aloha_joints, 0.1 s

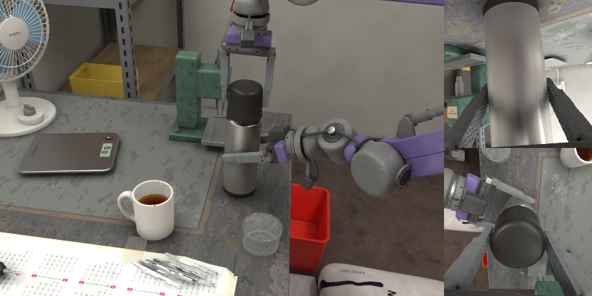R joints 17 36 86 3 83 74, 574 -356 988, 0 1 -100, 100 -2 0, 73. L joints -47 54 127 -54 31 55, 583 -359 859, 84 -33 -42, 37 93 0, 74. Torso joints 292. Camera 481 435 1398, 14 -82 -56, -98 -19 3
[-0.812, 0.943, 2.222, -0.940, 0.546, 0.959, 0.92, 0.298, 0.623, 1.506, 0.044, 1.447, 1.286, 0.91, 0.292]

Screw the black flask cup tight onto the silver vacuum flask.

[-0.830, 0.959, 2.204, -0.999, 0.608, 1.045, 0.79, 0.297, 0.631, 1.506, 0.039, 1.452, 1.785, 0.78, 0.292]
